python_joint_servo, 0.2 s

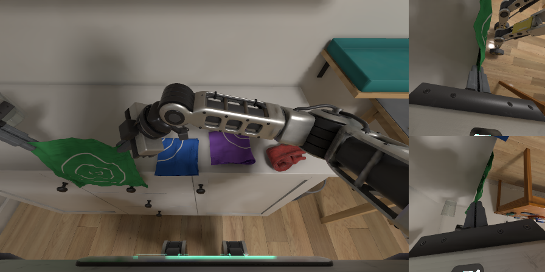R joints 58 6 -79 99 63 -53 150, 336 204 929, -1 74 -67, -90 -30 -32, 2. L joints 18 91 -29 94 116 -81 -92, 341 435 932, -5 -42 -90, -100 3 4, 2. Torso joints 423. Base. Head 0 54. Camera 113 0 1286, 58 0 -81, 0 -100 0
right.servo_j([1.020, 0.104, -1.377, 1.729, 1.102, -0.930, 2.619])
right.gripper.move(0.002)
left.servo_j([0.309, 1.594, -0.513, 1.642, 2.024, -1.406, -1.610])
left.gripper.move(0.002)
torso.move(0.423)
base.move(0.000, 0.000, 0.000)
head.move(0.000, 0.948)

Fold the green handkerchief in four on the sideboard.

right.servo_j([1.014, 0.101, -1.377, 1.625, 1.188, -0.888, 2.545])
right.gripper.move(0.000)
left.servo_j([0.375, 1.419, -0.469, 1.551, 1.863, -1.528, -1.565])
left.gripper.move(0.000)
